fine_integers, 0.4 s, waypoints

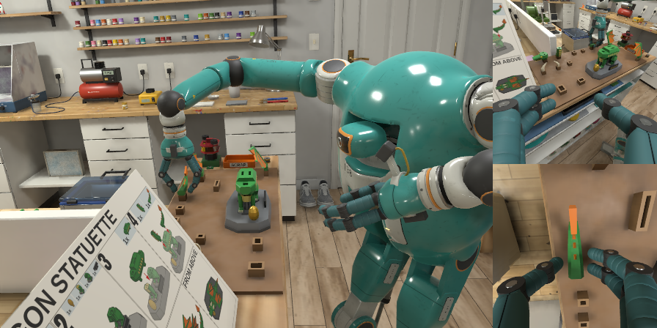R 493 -338 923, 0 5 -100, -86 50 2, 31, tips 0 -24 145, 12 25 146, -12 24 146. L 383 202 1062, 36 -83 -43, -91 -41 4, 50, tips 0 34 146, 12 -33 147, -12 -33 147. Base. Camera 776 667 1372, -41 -84 -36, -89 45 -5
49254,-33799,92345,-15552,27008,653,3145,0,-2403,14523,1151,2499,14623,-1152,2406,14649,38307,20176,106159,18992,-11904,11609,5036,0,3434,14570,1151,-3312,14657,-1152,-3311,14657,0,0,0

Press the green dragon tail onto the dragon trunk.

49256,-33801,92354,-15552,27007,653,1884,0,-1768,14521,1151,1871,14622,-1151,1614,14649,38308,20173,106161,18991,-11904,11610,5038,0,3435,14588,1151,-3289,14698,-1151,-3288,14698,-13,11,-1
